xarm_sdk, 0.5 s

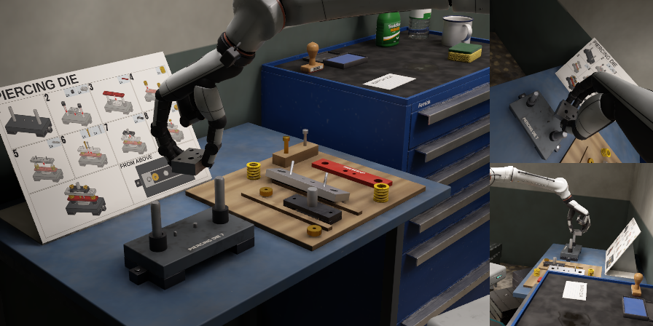R 517 439 179, -1 -1 -100, 80 60 -1, 40, tips 22 36 177, 34 97 178, 9 97 178, -14 61 79, -31 60 72. Base. Camera -554 966 645, 80 -47 -38, -51 -86 -1
arm.set_servo_cartesian([517.5, 438.9, 179.3, -179.3, 0.2, 127.0])
arm.set_gripper_position(247)
arm.move_thumb(22.1, 35.7, 176.6)
arm.move_index(33.5, 96.7, 177.9)
arm.move_middle(8.5, 96.5, 178.2)
arm.move_ring(-14.1, 60.5, 79.3)
arm.move_little(-31.3, 59.7, 72.3)
base.move(0.0, 0.0, 0.0)

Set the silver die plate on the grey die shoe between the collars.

arm.set_servo_cartesian([485.1, 463.6, 109.2, -179.7, 0.5, 104.9])
arm.set_gripper_position(154)
arm.move_thumb(24.9, 71.8, 164.8)
arm.move_index(31.6, 79.1, 173.8)
arm.move_middle(7.9, 78.9, 171.8)
arm.move_ring(-14.3, 60.9, 78.9)
arm.move_little(-30.7, 59.6, 72.3)
base.move(0.2, -0.1, 0.0)
